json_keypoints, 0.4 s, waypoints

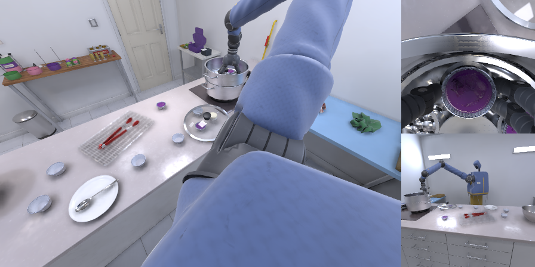R 352 -1005 192, 0 -1 -100, 88 48 -1, 65, tips 0 -45 177, 15 43 178, -15 42 178. Base. Head -62 48. Camera 89 -81 663, 31 -58 -75, -88 -47 0
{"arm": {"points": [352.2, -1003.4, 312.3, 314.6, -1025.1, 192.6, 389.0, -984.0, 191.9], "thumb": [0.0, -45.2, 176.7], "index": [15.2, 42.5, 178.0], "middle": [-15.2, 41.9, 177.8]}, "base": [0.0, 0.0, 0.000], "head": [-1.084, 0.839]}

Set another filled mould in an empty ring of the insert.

{"arm": {"points": [352.5, -1003.0, 310.4, 314.1, -1025.0, 190.7, 389.8, -983.2, 190.0], "thumb": [0.0, -46.4, 176.7], "index": [15.2, 44.6, 178.0], "middle": [-15.2, 43.9, 177.8]}, "head": [-1.082, 0.839]}
